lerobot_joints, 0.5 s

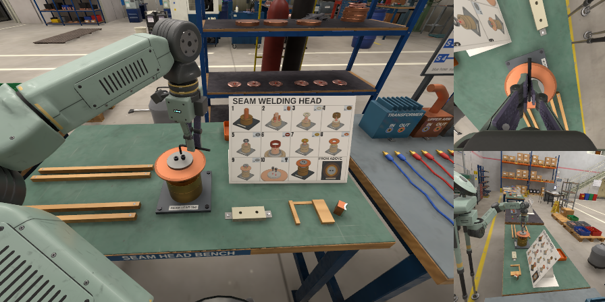R joints -66 113 70 104 62 102 -114, 658 62 216, 0 0 -100, -94 35 0, 5. Torso joints 618. Base. Head -4 40. Camera 241 -6 537, 76 -5 -64, -6 -100 0
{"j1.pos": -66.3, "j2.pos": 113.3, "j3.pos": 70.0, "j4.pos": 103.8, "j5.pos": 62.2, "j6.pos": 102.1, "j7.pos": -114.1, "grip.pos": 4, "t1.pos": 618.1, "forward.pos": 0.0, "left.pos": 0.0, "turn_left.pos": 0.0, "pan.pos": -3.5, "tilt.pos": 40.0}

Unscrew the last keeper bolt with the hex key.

{"j1.pos": -71.9, "j2.pos": 108.4, "j3.pos": 65.9, "j4.pos": 107.4, "j5.pos": 64.1, "j6.pos": 105.9, "j7.pos": -66.3, "grip.pos": 0, "t1.pos": 618.7, "forward.pos": 0.0, "left.pos": 0.0, "turn_left.pos": 0.0, "pan.pos": -3.7, "tilt.pos": 40.0}
